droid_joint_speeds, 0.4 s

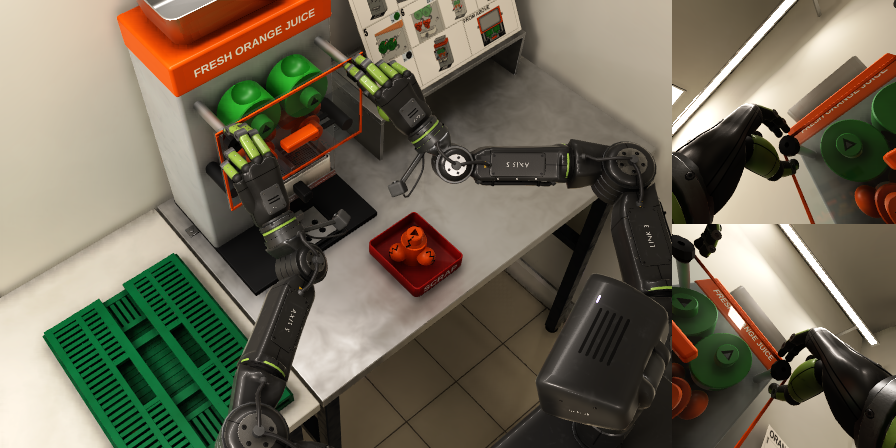R joints 107 37 -98 90 -34 -48 100, 687 -125 403, 100 0 1, -1 34 94, 45, tips 15 17 125, 24 77 125, 6 77 125, -10 40 66, -21 39 60. L joints 110 34 -104 90 -28 -61 112, 685 132 405, 100 0 -1, -1 8 -100, 45, tips 15 -17 125, 24 -77 125, 6 -77 125, -10 -40 66, -21 -39 59. Torso joints 310. Base. Camera -80 509 1305, 48 -36 -80, -62 -78 -2

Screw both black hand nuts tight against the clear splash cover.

[0.78, 0.05, -0.69, -0.23, -0.20, 1.49, -0.79, 0.53, 0.000, 0.000, 0.000, 0.000, 0.000, 0.000, 0.000, 0.000, 0.000, 0.000, 0.000, 0.000, 0.000, 0.000, 0.000, -0.44, -0.53, 0.83, -0.31, 0.45, -1.04, 0.85, 0.53, 0.000, 0.000, 0.000, 0.000, 0.000, 0.000, 0.000, 0.000, 0.000, 0.000, 0.000, 0.000, 0.000, 0.000, 0.000, -0.001, 0.000, 0.000, 0.000]
